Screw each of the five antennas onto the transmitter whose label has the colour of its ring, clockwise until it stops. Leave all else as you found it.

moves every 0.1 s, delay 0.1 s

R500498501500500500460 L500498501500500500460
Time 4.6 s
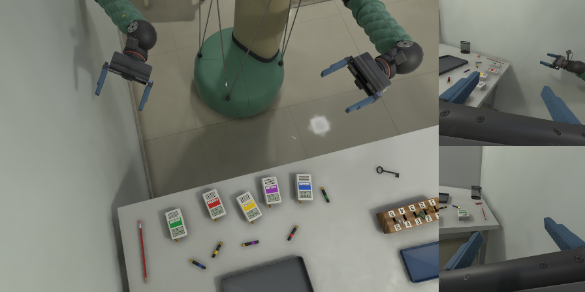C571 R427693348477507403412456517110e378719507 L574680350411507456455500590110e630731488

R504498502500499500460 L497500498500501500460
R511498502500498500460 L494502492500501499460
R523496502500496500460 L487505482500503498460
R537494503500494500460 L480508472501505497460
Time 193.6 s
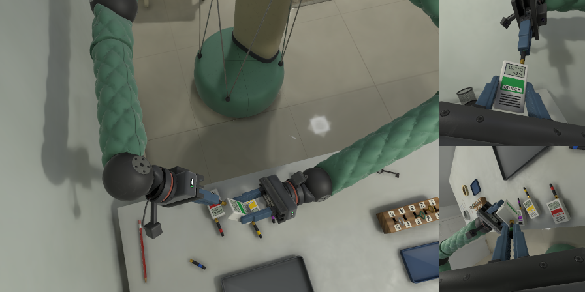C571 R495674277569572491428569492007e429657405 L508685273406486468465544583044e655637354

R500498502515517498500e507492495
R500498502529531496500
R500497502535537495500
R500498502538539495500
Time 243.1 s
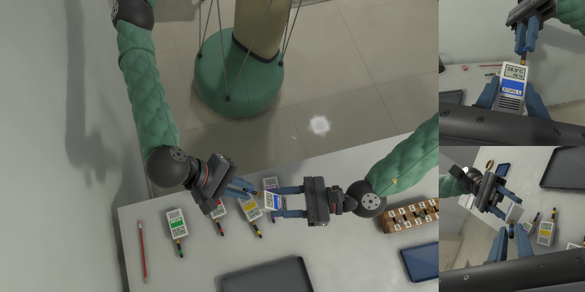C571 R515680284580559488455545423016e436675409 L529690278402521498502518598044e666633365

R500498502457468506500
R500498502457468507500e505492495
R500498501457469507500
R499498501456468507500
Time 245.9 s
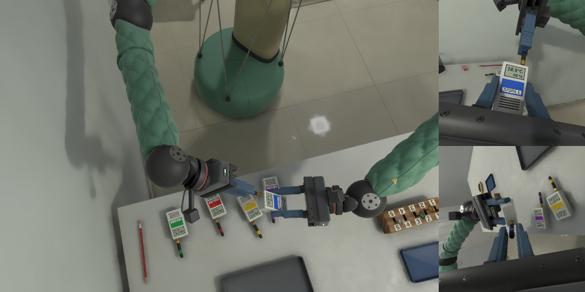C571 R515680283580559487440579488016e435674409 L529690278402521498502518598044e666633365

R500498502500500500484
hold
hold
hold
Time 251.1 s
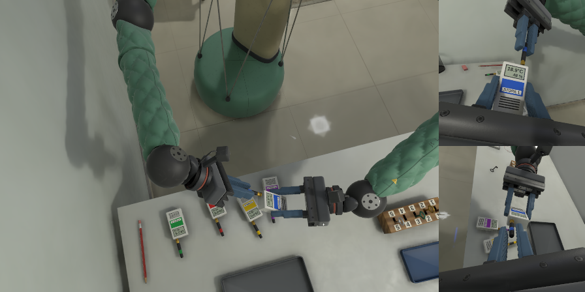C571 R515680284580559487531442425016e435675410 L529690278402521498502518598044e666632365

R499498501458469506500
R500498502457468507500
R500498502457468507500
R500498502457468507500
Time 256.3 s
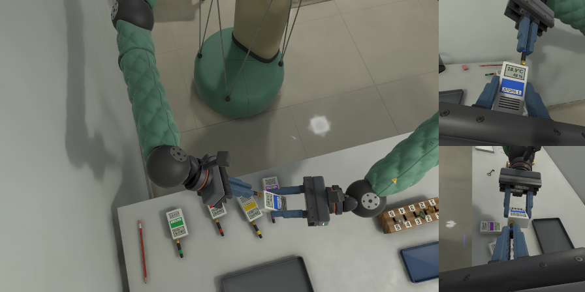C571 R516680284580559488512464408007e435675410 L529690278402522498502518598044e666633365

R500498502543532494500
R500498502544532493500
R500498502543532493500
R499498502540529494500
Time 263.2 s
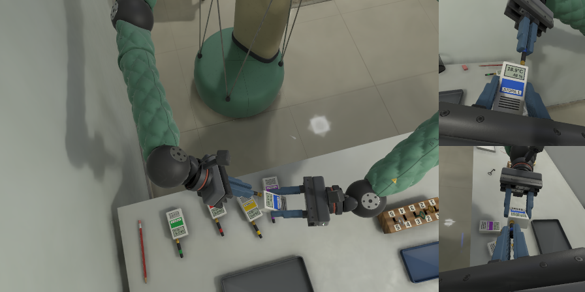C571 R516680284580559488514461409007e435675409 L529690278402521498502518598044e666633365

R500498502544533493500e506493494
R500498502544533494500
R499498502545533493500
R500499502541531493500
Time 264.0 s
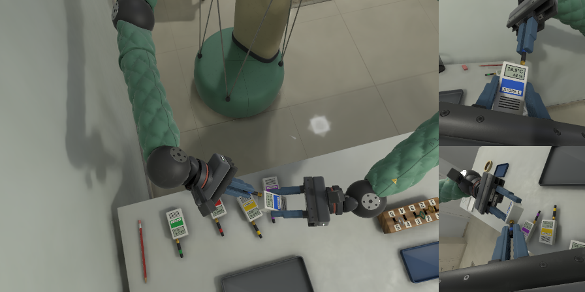C571 R516681284580559488450554432007e436675409 L529690278402521498502518598044e666633365

hold
R500498501500500500515
hold
hold
hold
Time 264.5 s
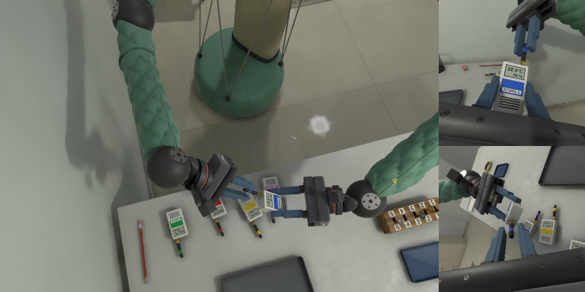C571 R516681283580559488450554432022e436675409 L529690278402521498502518598044e666633365

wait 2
R499497502
R497496502 L502498503
R494494503 L504499503
R490491504499500500500 L506501502500499500500
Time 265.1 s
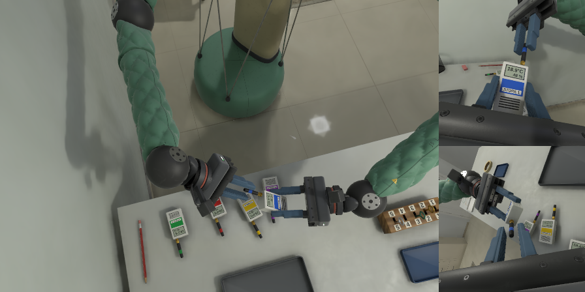C571 R515680284580559488450554432022e435675409 L529690278402521498502518598044e666633365

R487489504498499500500 L508503501501498500500
R486488504496497501500 L509504501502494501500e502509504
R488490503493494501500 L509505500504489502500e506517511
R490492503490492502500 L508506499507483503500e508519515
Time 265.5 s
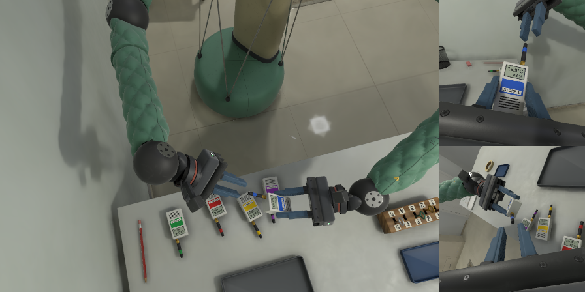C571 R510676285580559488452550428022e432674410 L532693278402521492495516599044e668636368

R492495503488491502500 L507506499509478503500e509520518
R494497502488491502500 L507506500511476503500e509520519
R496498502489493501500 L508506500512475502500
R497498502492495501500 L510508501513475501500
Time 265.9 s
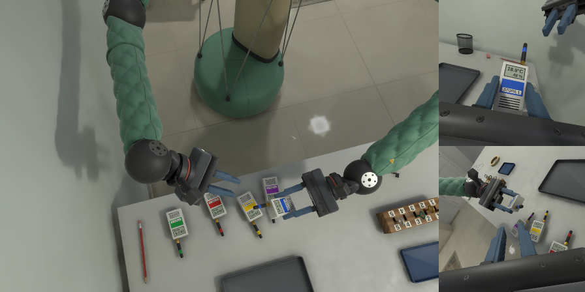C571 R506675285580559488461536415022e430673411 L535697276409520464464500593044e673645378

R498498502495496501500 L512509503512476500500
L514511505513477499500
R500498501 L515512506513477498500e502508507
L515512508513479496500e501504503
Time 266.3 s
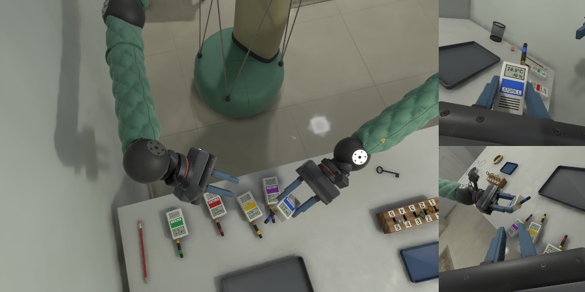C571 R506675285580559488464530411022e429674411 L541702277427530439433484573044e676650385

L516512510513479495500e499502500
L517512512513480494500e498501498
L518512513513480493500e497508499
L519513515513481491500e496510497
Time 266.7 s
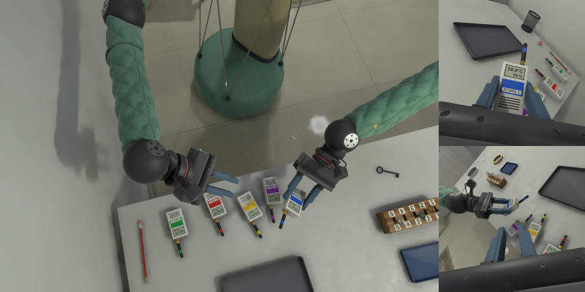C571 R506675285580559488464530412022e430673411 L548709281450548428413479545044e678651389

L519512518513482490500e495501491
R500498502 L520512520512482488500e494491484
L520512520511483487500e492493482
L517515518510486488500e491501484
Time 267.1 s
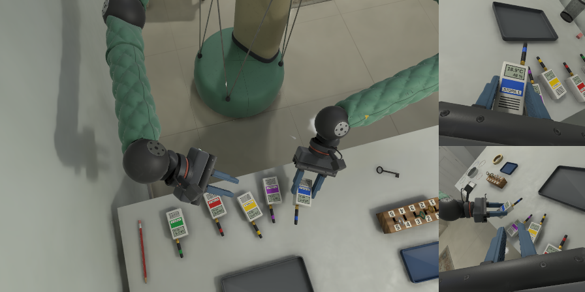C571 R506675285580559488464530412022e429673411 L557715289480567429402488516044e677654388

L513518514508490490500e490498482
L509520510505493493500
L505520506502496496500
L502517503
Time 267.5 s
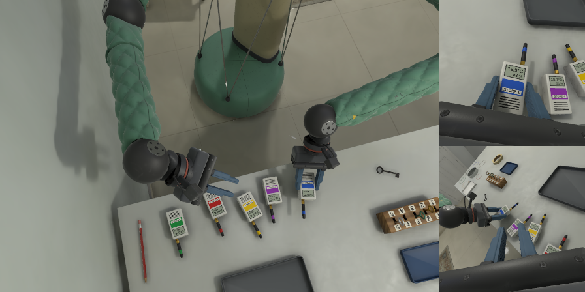C571 R506675285580559488464530412022e429673411 L562724294498576434400499502044e674654383

L501512502
L500506502
L500501502
hold
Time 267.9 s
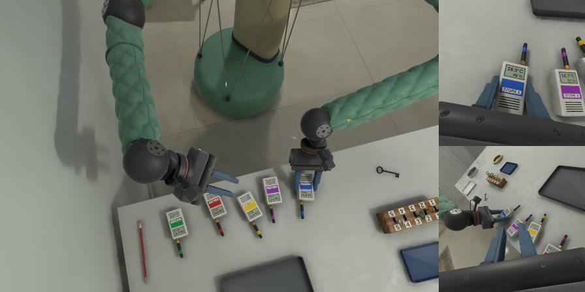C571 R506675285580559488464530412022e429674411 L562729294499576435400500501044e673653381

L500498501
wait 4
L500498501
L499498501
hold
L500498501
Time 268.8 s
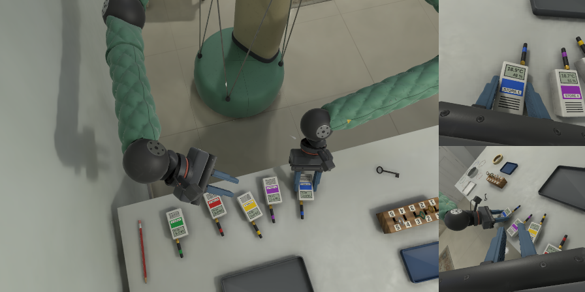C571 R506675285580559488464530412022e429674411 L562729294499576435400500501044e673653381

hold
hold
L500498502500500500516
hold
hold
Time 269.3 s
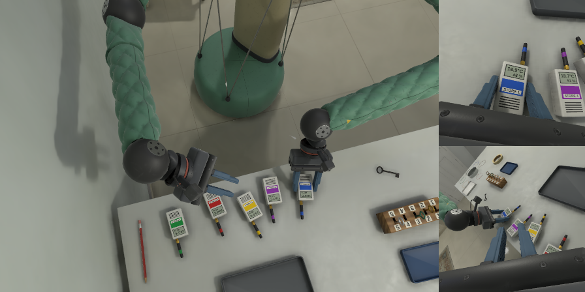C571 R506675285580559488464530412022e429674411 L562729294499576435400500501059e673653381

hold
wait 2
R500496502 L500492501
R500493502 L500485502
R500488502 L501476507
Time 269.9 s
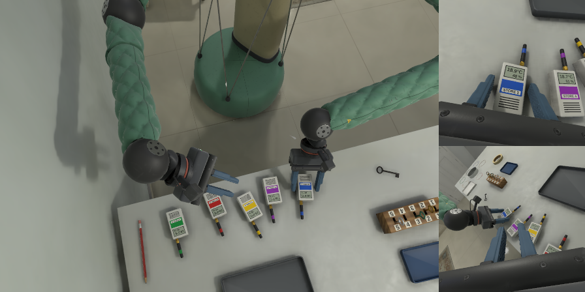C571 R506675285580559488464530412022e429673411 L562728294499576435400500501060e673653381

R500485502 L501468514
R500482502 L500466525
R500480502 L500467534
R500481502 L501472539
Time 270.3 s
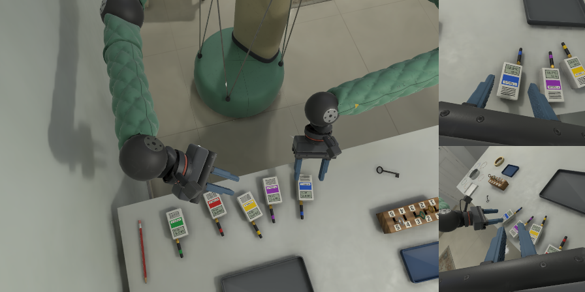C571 R506669285580559488464530412022e429671410 L562715301499576435400500501060e676655387

R500483501e503486493 L501478538e506517523
R500488501 L500485529e501524520
R500492501 L499491519e499518512
L499496509e499506503
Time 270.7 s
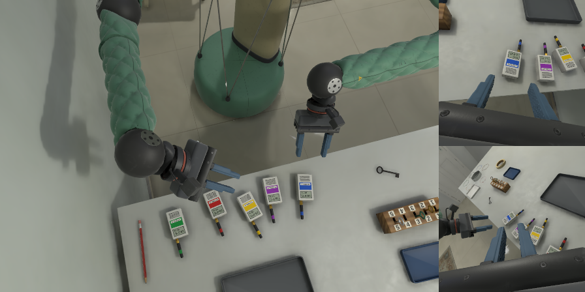C571 R506663285580559488464530412022e428667408 L562707315499576435400500501060e679664399

hold
R500498502
hold
hold
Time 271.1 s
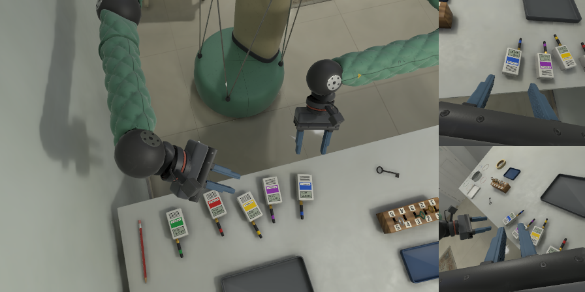C571 R506663285580559488464530412022e428667408 L562707316499576435400500501060e679665400

hold
hold
L500498501
hold
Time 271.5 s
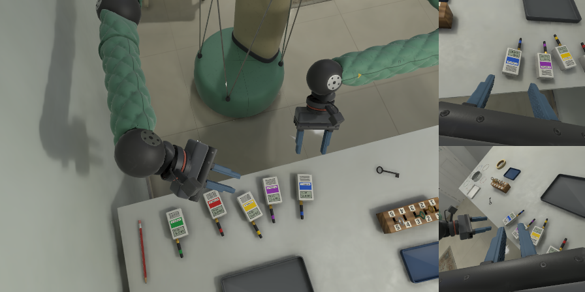C571 R506662285580559488464530412022e428667408 L562707316499576435400500501060e679665400

hold
hold
hold
hold
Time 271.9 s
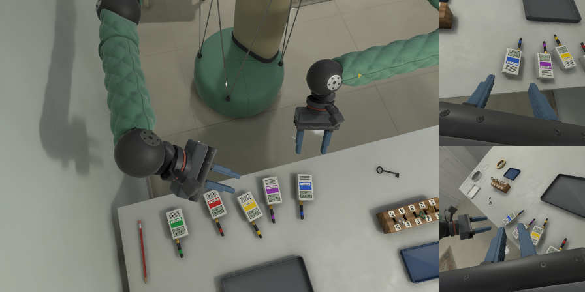C571 R506662285580559488464530412022e428667408 L562707316499576435400500501060e679665400

hold
hold
hold
hold
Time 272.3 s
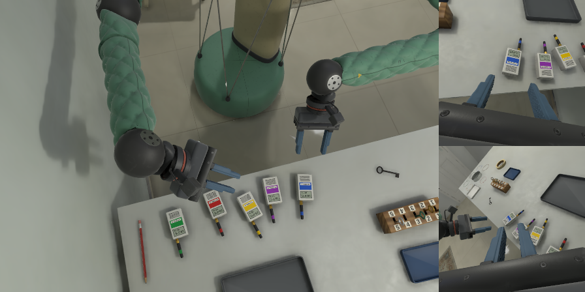C571 R506662285580559488464530412022e428667408 L562707316499576435400500501060e679665400

hold
hold
hold
hold
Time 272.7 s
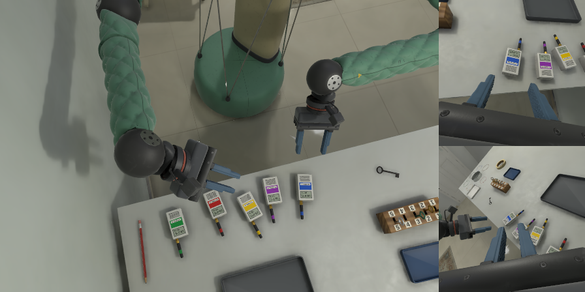C571 R506662285580559488464530412022e428667408 L562707316499576435400500501060e679665400

done
